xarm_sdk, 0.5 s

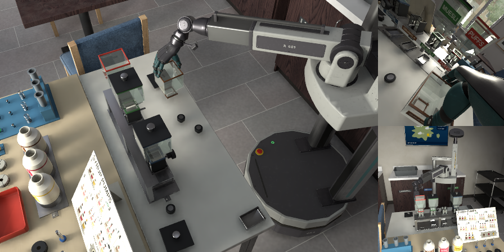R 696 -256 183, 0 0 -100, 93 37 0, 93, tips 15 -6 123, 21 103 119, 3 103 123, -13 104 119, -28 97 101. Base. Camera 777 912 1322, -9 -59 -80, -99 16 -1
arm.set_servo_cartesian([696.4, -255.8, 182.9, -179.9, -0.3, 111.6])
arm.set_gripper_position(850)
arm.move_thumb(15.3, -6.1, 123.0)
arm.move_index(20.8, 103.2, 119.1)
arm.move_middle(3.3, 102.8, 123.5)
arm.move_ring(-12.8, 104.1, 119.3)
arm.move_little(-27.8, 96.9, 100.9)
base.move(0.0, 0.0, 0.0)

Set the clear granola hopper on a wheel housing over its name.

arm.set_servo_cartesian([705.6, -154.9, 263.3, -180.1, -0.6, 110.7])
arm.set_gripper_position(722)
arm.move_thumb(16.3, 41.8, 118.8)
arm.move_index(20.1, 75.6, 123.5)
arm.move_middle(3.8, 90.8, 124.8)
arm.move_ring(-12.5, 98.0, 120.8)
arm.move_little(-27.6, 97.0, 101.4)
base.move(-0.1, 0.1, 0.0)
